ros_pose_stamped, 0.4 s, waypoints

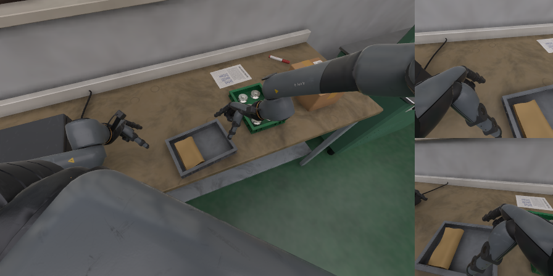R 498 130 985, -45 38 -81, 73 68 -8, 69, tips 16 -12 122, 29 101 125, 6 44 75, -13 40 67. L 324 396 978, 27 -48 -84, -52 -81 29, 69, tips 17 13 122, 29 -101 125, 6 -44 75, -13 -41 66. Camera 112 28 1544, 47 21 -86, 41 -91 0
right_pose: {position: {x: 0.4976, y: 0.1297, z: 0.9849}, orientation: {x: -0.391, y: -0.866, z: -0.087, w: 0.298}}
right_gripper: {position: 0.0686}
right_thumb: {thumb_x: 0.0164, thumb_y: -0.0125, thumb_z: 0.1218}
right_index: {index_x: 0.0286, index_y: 0.1012, index_z: 0.1250}
right_middle: {middle_x: 0.0056, middle_y: 0.0439, middle_z: 0.0750}
right_ring: {ring_x: -0.0131, ring_y: 0.0402, ring_z: 0.0671}
left_pose: {position: {x: 0.3239, y: 0.3956, z: 0.9780}, orientation: {x: 0.929, y: -0.234, z: 0.199, w: 0.206}}
left_gripper: {position: 0.0695}
left_thumb: {thumb_x: 0.0170, thumb_y: 0.0132, thumb_z: 0.1217}
left_index: {index_x: 0.0286, index_y: -0.1015, index_z: 0.1250}
left_middle: {middle_x: 0.0056, middle_y: -0.0441, middle_z: 0.0752}
left_ring: {ring_x: -0.0132, ring_y: -0.0407, ring_z: 0.0663}

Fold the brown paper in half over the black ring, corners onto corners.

finished: true
